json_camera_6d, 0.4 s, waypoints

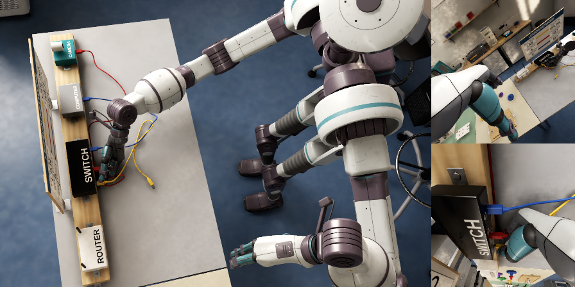R -399 127 1696, -29 90 -32, 8 36 93, 0, tips 20 43 153, 25 70 155, 9 56 79. L 120 277 1189, -13 36 92, 98 -7 16, 119, tips 21 14 152, 30 -130 154, 6 -130 154. Base. Camera 1711, 12 -36 -92
{"right": {"position": [-0.399, 0.127, 1.696], "rotation": [-0.953, -0.243, 0.180, 0.084, 0.359, 0.930], "gripper": 0.000, "thumb": [0.020, 0.043, 0.153], "index": [0.025, 0.070, 0.155], "middle": [0.009, 0.056, 0.079]}, "left": {"position": [0.120, 0.277, 1.189], "rotation": [-0.128, -0.930, 0.343, 0.983, -0.075, 0.165], "gripper": 0.119, "thumb": [0.021, 0.014, 0.152], "index": [0.030, -0.130, 0.154], "middle": [0.006, -0.130, 0.154]}, "base": [0.000, 0.000, 0.000]}

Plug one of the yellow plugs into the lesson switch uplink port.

{"right": {"position": [-0.390, 0.128, 1.697], "rotation": [-0.954, -0.240, 0.178, 0.082, 0.361, 0.929], "gripper": 0.008, "thumb": [0.021, 0.038, 0.153], "index": [0.023, 0.080, 0.154], "middle": [0.009, 0.055, 0.096]}, "left": {"position": [0.120, 0.277, 1.189], "rotation": [-0.128, -0.930, 0.343, 0.984, -0.075, 0.164], "gripper": 0.119, "thumb": [0.021, 0.014, 0.152], "index": [0.030, -0.130, 0.154], "middle": [0.006, -0.130, 0.154]}, "base": [0.000, 0.000, 0.000]}
